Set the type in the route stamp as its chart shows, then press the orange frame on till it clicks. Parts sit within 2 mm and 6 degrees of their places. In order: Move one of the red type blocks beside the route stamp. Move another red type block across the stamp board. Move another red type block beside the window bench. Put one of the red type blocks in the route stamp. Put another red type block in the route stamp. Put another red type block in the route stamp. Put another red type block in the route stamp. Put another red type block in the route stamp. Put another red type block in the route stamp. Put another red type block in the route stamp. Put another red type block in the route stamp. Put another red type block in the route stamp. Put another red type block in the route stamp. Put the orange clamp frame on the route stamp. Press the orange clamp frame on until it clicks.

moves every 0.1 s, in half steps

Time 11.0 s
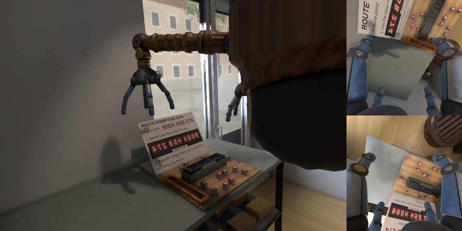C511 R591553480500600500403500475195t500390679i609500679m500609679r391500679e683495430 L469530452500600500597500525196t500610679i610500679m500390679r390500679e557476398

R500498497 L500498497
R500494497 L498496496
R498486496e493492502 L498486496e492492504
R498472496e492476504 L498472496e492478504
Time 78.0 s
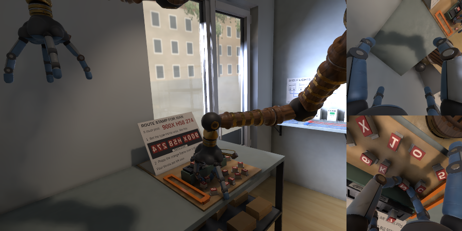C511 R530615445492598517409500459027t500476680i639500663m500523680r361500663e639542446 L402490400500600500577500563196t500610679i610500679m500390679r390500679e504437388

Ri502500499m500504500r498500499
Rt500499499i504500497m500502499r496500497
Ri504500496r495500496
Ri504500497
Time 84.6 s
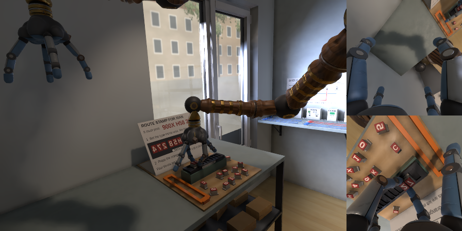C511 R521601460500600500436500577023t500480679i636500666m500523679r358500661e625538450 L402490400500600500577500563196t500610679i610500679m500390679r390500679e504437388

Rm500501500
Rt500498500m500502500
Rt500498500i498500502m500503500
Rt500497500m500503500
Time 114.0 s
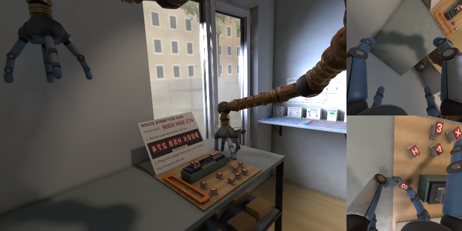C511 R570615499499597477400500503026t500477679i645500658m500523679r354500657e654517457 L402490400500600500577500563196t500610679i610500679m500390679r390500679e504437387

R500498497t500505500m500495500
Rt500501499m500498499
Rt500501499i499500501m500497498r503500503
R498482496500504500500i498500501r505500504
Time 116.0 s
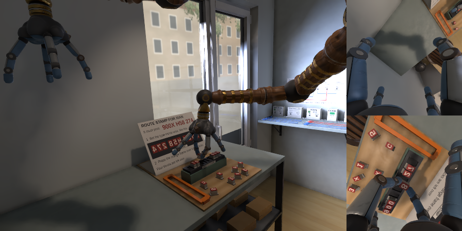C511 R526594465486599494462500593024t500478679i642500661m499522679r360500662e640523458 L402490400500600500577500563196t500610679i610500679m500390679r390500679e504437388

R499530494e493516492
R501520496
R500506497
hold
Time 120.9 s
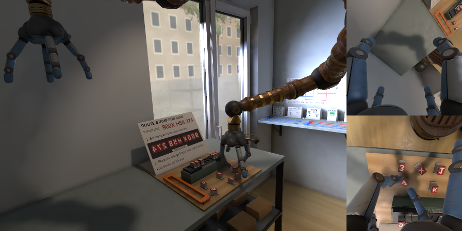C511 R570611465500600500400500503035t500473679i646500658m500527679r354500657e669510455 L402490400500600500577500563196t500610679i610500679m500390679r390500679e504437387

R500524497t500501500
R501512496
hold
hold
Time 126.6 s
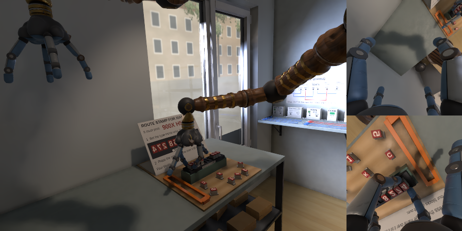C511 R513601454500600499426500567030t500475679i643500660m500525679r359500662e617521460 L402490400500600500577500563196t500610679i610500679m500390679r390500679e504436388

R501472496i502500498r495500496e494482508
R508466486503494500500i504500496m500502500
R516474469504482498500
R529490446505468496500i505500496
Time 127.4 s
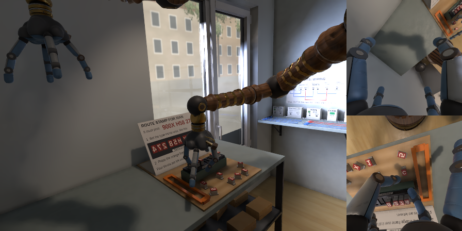C511 R525599434502600508405499531035t500473679i646500657m500528679r354500657e621516463 L402490400500600500577500563196t500610679i610500679m500390679r390500679e504437387

R549532419508450496500
R540534438507462498500
R523534460504478498500
R510524480501490498500
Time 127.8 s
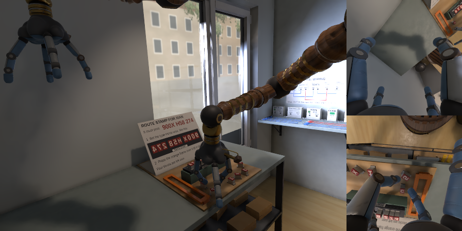C511 R533606422500599514400500502035t500473679i646500657m500528679r354500657e621517462 L402490400500600500577500563196t500610679i610500679m500390679r390500679e504437388

R503510492
hold
hold
hold
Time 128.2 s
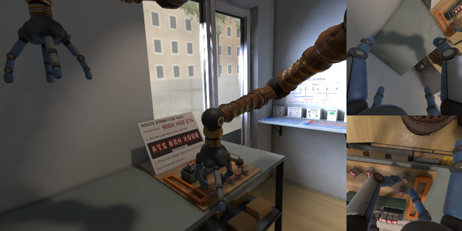C511 R533608421500599514400500501035t500473679i646500657m500528679r354500657e621518462 L402490400500600500577500563196t500610679i610500679m500390679r390500679e504437388

R501514498
R501528498t500501500m500499500
R500530497500498500500t500502499i497500502m500497499r502500502
R500524497t500502500i499500500m500497500r501500500
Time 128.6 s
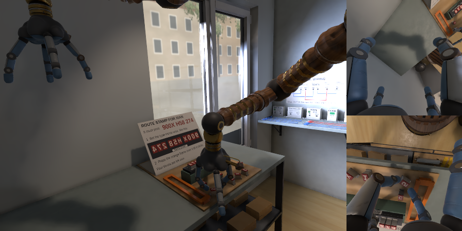C511 R533613421500599514400500500033t500473679i645500658m500527679r354500658e621520461 L402490400500600500577500563196t500610679i610500679m500390679r390500679e504437388

R500514497500500500500t500504500i501500499m500495500
Rt500504500r499500499
Rt500505500m500495500
Rt500504500m500495500
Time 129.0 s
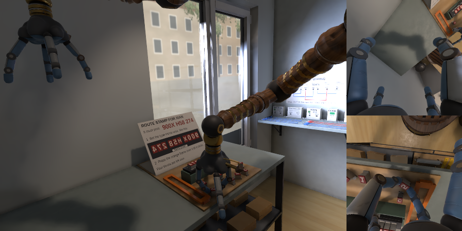C511 R533615421500599514400500500024t500478679i646500657m500522679r357500661e621521461 L402490400500600500577500563196t500610679i610500679m500390679r390500679e504437388

Rt500500499m500498499
R500494500t500501499i497500503m500497498r499500499
R500478507500506500500i495500504r501500500
R499460522500516500500i495500504r501500501e505484509
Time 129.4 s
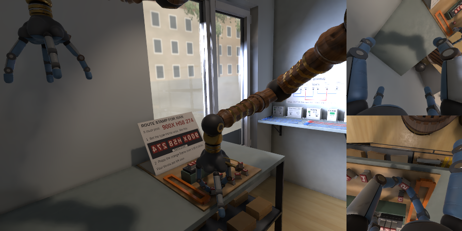C511 R533613422500599514400500502023t500478679i644500659m500521679r358500661e622520461 L402490400500600500577500563196t500610679i610500679m500390679r390500679e504437388

R498450549500534500500i496500503e514484508
R496448578500554500500e519488505
R494448594500564500500
R493450601501566498500
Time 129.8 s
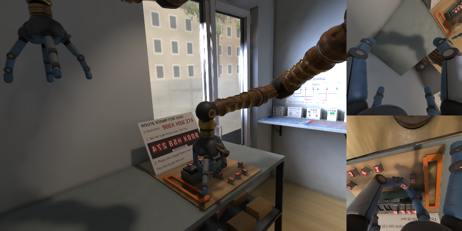C511 R532602437505599513407500537023t500478679i640500662m500521679r358500661e626517462 L402490400500600500577500563196t500610679i610500679m500390679r390500679e504437388

R493454601501566498500
R492456600501566498500e498494503
R492466595502564501500e492492504
R491478587503558500500
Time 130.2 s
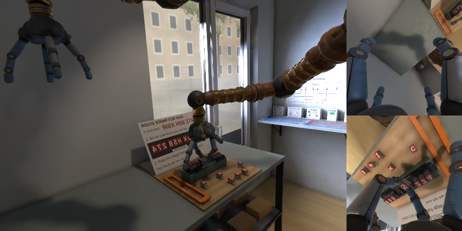C511 R531593459511599508437501578023t500478679i640500662m500521679r357500661e627516463 L402490400500600500577500563196t500610679i610500679m500390679r390500679e504437388

R495500559503540500500
R498518529503520500500
R498530509
R500530500502500501500
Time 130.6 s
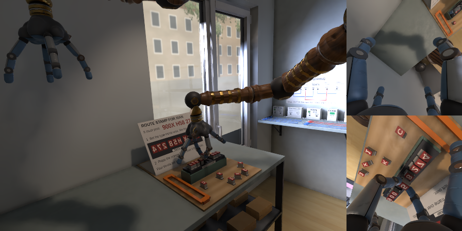C511 R530596469513599506454501589023t500478679i640500662m500521679r357500661e626519462 L402490400500600500577500563196t500610679i610500679m500390679r390500679e504437388

R501518496
hold
R498500496
hold
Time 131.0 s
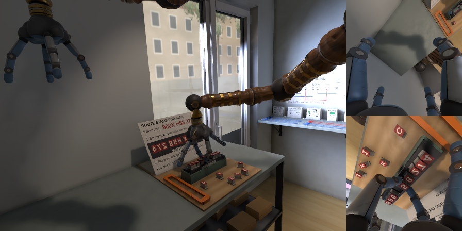C511 R530599468512599506454500589023t500478679i640500662m500521679r357500661e626520461 L402490400500600500577500563196t500610679i610500679m500390679r390500679e504437388

R500498497
hold
hold
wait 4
R500500497500496500500
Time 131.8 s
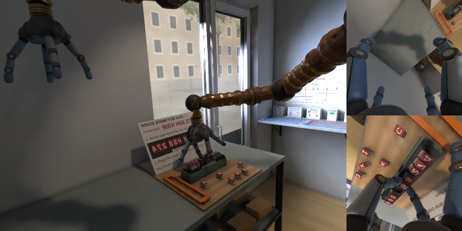C511 R530599468512599506453500588023t500478679i640500662m500521679r357500661e626520461 L402490400500600500577500563196t500610679i610500679m500390679r390500679e504437388

R500504497500492500500
R500504497501494498500
R500504497
R500506497
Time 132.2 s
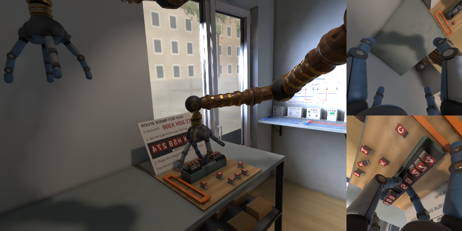C511 R530600469512599507450500587023t500478679i640500662m500521679r357500661e626520461 L402490400500600500577500563196t500610679i610500679m500390679r390500679e504437388

R500506497
R500504497
hold
hold
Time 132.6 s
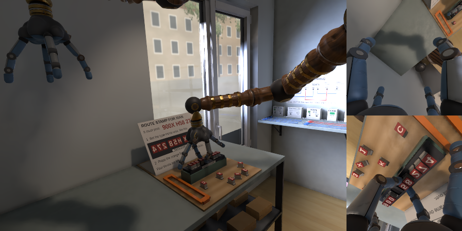C511 R530601469512599507450500587023t500478679i640500662m500521679r357500661e625521461 L402490400500600500577500563196t500610679i610500679m500390679r390500679e504437388

hold
Rm500499500
Rt500501500m500499500
Rt500499500m500501500
Rt500498500m500502500
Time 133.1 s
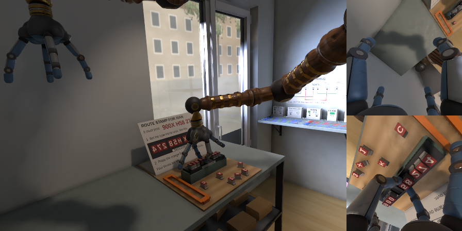C511 R530601469512599507450500587025t500477679i640500662m500522679r357500661e626521461 L402490400500600500577500563196t500610679i610500679m500390679r390500679e504437388

Rt500497500m500503500
hold
Ri503500498r498500499
Ri504500497r498500498
R500488497t500497500i504500497m500503500r497500497
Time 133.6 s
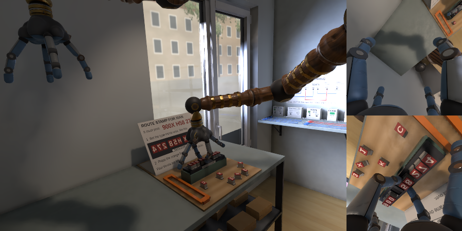C511 R530601469512599507450500587030t500475679i643500660m500525679r357500660e626521461 L402490400500600500577500563196t500610679i610500679m500390679r390500679e504437388

R502472497500498500500i503500498e497484508
R515466491499490502500t500498500r496500496e515480509
R535474481498476503500r495500496e542484505
R560490468496458505500i501500499e570490498
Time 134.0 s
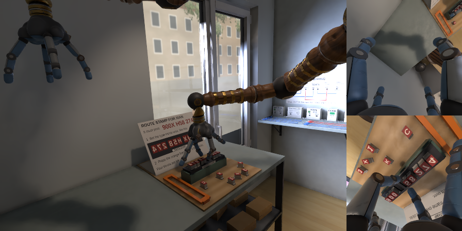C511 R534596467510599507442500582035t500472679i644500659m500527679r357500660e631517462 L402490400500600500577500563196t500610679i610500679m500390679r390500679e504437388

R581504457495442506500r497500497e595488492
R593516451492434507500e607486486
R593522451491430505500e603482481
R591528451489432504500e593480478
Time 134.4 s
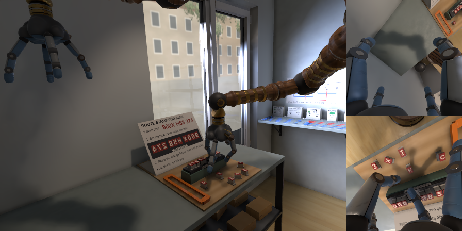C511 R552599457502600506411499546035t500472679i644500659m500528679r354500657e654514459 L402490400500600500577500563196t500610679i610500679m500390679r390500679e504437388

R587532453489436501500e581476479
R568534461490448500500
R541534476494470501500
R519524489497486500500
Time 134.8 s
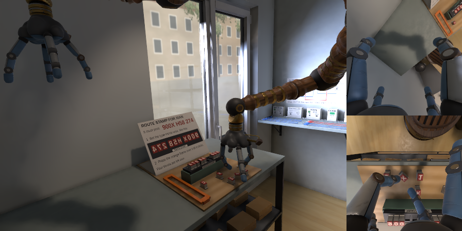C511 R567606449499600501400499509035t500472679i644500659m500528679r354500657e668511454 L402490400500600500577500563196t500610679i610500679m500390679r390500679e504437387

R505510494498496499500
hold
hold
hold
